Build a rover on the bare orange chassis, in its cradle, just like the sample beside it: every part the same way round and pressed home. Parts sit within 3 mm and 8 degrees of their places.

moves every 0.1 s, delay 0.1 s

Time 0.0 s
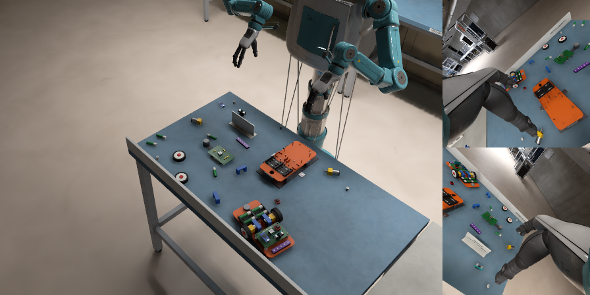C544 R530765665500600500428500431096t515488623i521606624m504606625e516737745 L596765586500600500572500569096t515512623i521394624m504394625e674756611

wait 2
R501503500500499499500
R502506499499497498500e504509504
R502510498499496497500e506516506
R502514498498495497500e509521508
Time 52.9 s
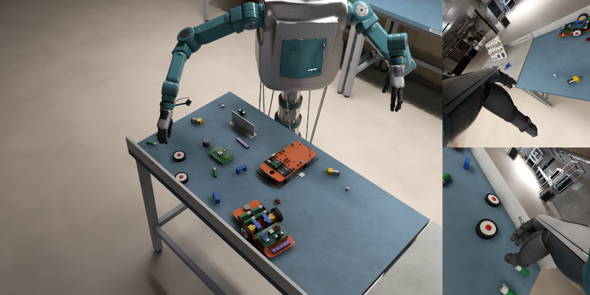C544 R437831607499600497466497406030t515524625i524569625m506569626e465759697 L669765592500600500495500600096t515512623i521394624m504394625e701768656

R457504513500492501500
R466507510500493501500
R478508507500495500500
R489508504500496500500
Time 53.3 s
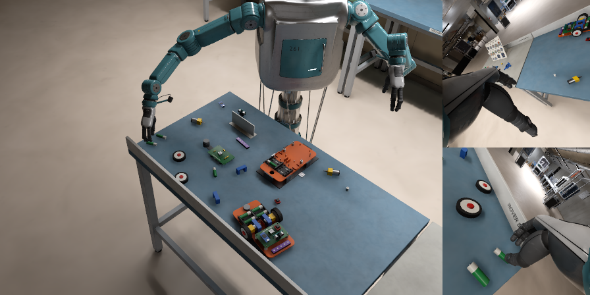C544 R420833613500600497476497403030t515524625i524569625m506569626e465760691 L669765592500600500495500600096t515512623i521394624m504394625e701768656

R496506502
hold
hold
R500500500
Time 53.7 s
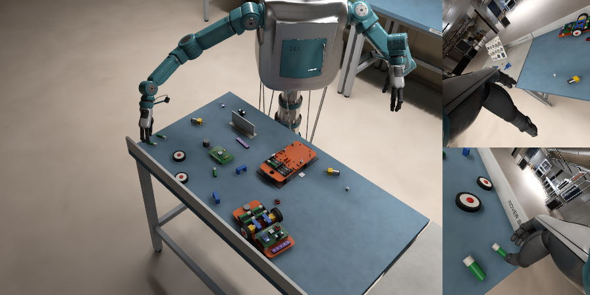C544 R418835613500600497479497402030t515524625i524569625m506569626e466763688 L669765592500600500495500600096t515512623i521394624m504394625e701768656

R500499500
R500495501500503500500
R501493502500505500500
R502497502500505501500
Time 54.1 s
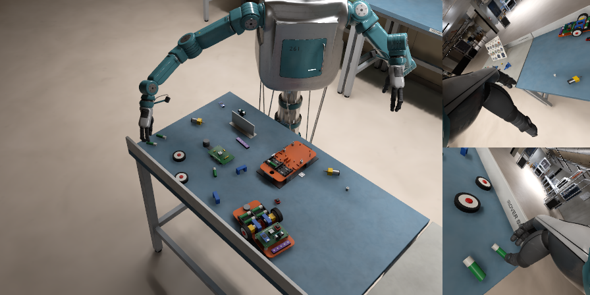C544 R418834614499600497476497403030t515524625i524569625m506569626e466762689 L669766592500600500495500600096t515512623i521394624m504394625e701768656

R502504501499504501500
hold
hold
hold
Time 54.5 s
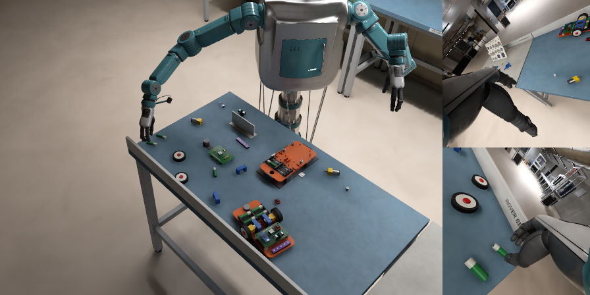C544 R419834614498600496472496404030t515524625i524569625m506569626e465761691 L669766592500600500495500600096t515512623i521394624m504394625e701768656

hold
R500498501500501499500
R500496501501501499500
R500499500
R501504500
R500505500
